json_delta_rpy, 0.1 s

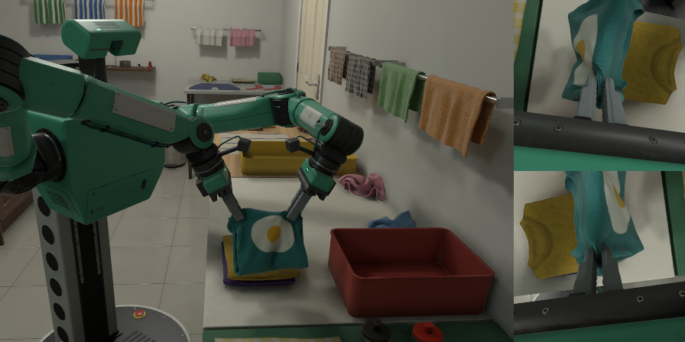R 539 -3 185, 36 31 -88, 64 -77 -1, 8. L 638 71 187, -36 -30 -89, -63 78 -1, 8. Base. Camera 1054 -715 610, -52 78 -34, 83 56 3

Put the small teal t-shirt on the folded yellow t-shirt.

{"right": {"position": {"x": -0.9, "y": 0.9, "z": -1.1}, "grip": 0.04}, "left": {"position": {"x": -1.2, "y": 0.3, "z": -1.2}, "grip": 0.05}}
